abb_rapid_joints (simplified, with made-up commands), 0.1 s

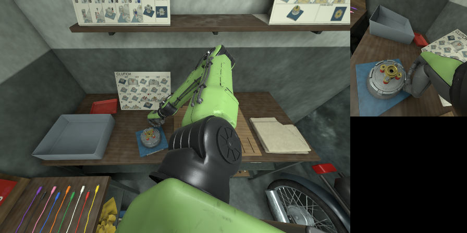R joints -53 94 113 -20 100, 369 -395 119, -1 10 -99, 100 -5 -1, 1, tips 18 33 106, 19 55 108, 6 45 64, -10 43 57. Torso joints 851. Base. Head -66 52. Camera 80 -69 749, 25 -56 -79, -91 -41 0
MoveAbsJ [-53.2,94.1,113.1,-20.1,100.0], v10, fine, tool0;
g_MoveTo 1.5;
Set_thumb [17.7,33.3,106.2];
Set_index [19.0,55.0,108.2];
Set_middle [6.5,44.7,64.0];
Set_ring [-9.9,42.8,57.0];
Set_torso [850.7];
Set_base [0.0,0.0,0.0];
Set_head [-66.0,52.1];

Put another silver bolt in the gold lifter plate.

MoveAbsJ [-52.6,100.2,121.1,-27.5,104.6], v400, fine, tool0;
g_MoveTo 0.0;
Set_thumb [17.1,34.5,105.2];
Set_index [19.9,50.2,105.0];
Set_middle [6.5,44.2,63.8];
Set_ring [-9.9,42.8,57.1];
Set_torso [851.8];
